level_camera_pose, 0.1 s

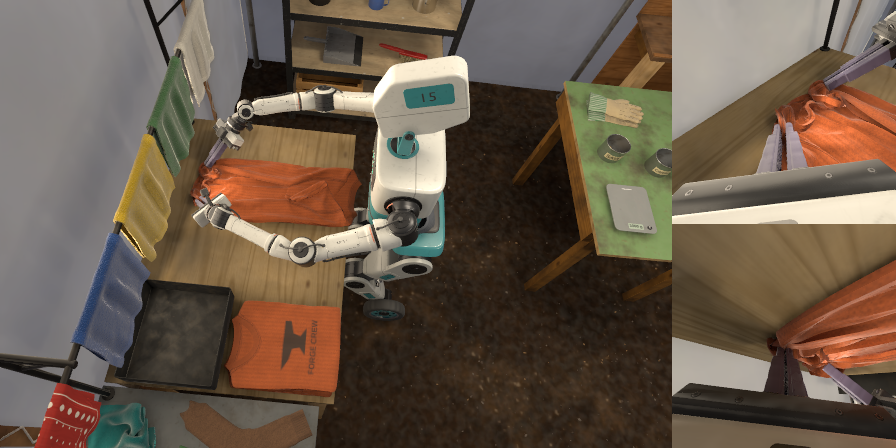R -413 1473 1003, -58 64 -51, 60 -8 -80, 3. L -423 1476 833, -48 64 60, 73 -9 68, 8. Base. Camera 2304, 5 89 45, 100 -6 0
R397868501442564449560492420003 L394869458452564560573491568008 B500500500

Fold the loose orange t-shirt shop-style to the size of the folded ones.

R397868502442564450560492420003 L393869456451564560573491568007
